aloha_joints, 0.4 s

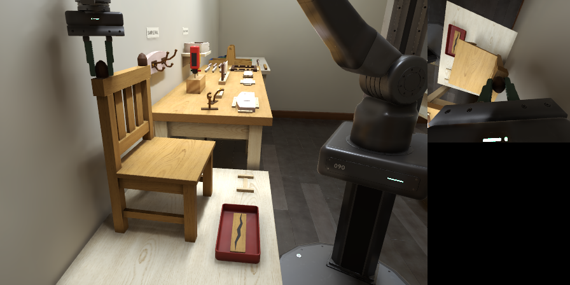R joints 45 60 24 0 96 82, 521 -549 439, 0 0 -100, 80 -60 0, 26. Torso joints 457. Base. Camera 941 35 531, -78 -51 -37, -55 83 1
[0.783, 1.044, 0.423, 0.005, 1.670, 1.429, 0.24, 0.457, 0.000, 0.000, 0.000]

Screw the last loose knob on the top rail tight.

[0.785, 1.040, 0.430, 0.003, 1.668, 2.021, 0.38, 0.457, 0.000, 0.000, 0.000]
